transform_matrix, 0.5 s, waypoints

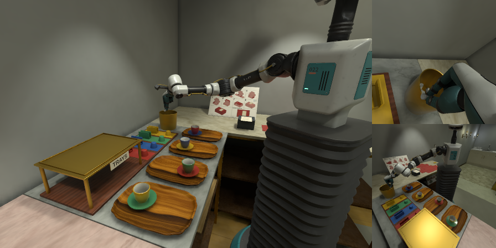R 352 -744 171, -3 -13 -99, -10 -99 14, 0, tips 15 39 125, 18 53 126, 7 45 63, -10 43 56, -22 42 51. Base. Camera 819 286 445, -49 -81 -32, -86 51 2
matrix: 0.994 -0.104 -0.026 0.352 -0.106 -0.985 -0.134 -0.744 -0.012 0.136 -0.991 0.171; gripper: 0.000; thumb: 0.015 0.039 0.125; index: 0.018 0.053 0.126; middle: 0.007 0.045 0.063; ring: -0.010 0.043 0.056; little: -0.022 0.042 0.051
base: 0.000 0.000 0.000

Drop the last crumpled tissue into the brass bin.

matrix: 0.978 -0.206 -0.039 0.312 -0.210 -0.965 -0.157 -0.810 -0.005 0.161 -0.987 0.135; thumb: 0.017 0.056 0.119; index: 0.019 0.037 0.120; ring: -0.011 0.042 0.056; little: -0.021 0.042 0.051
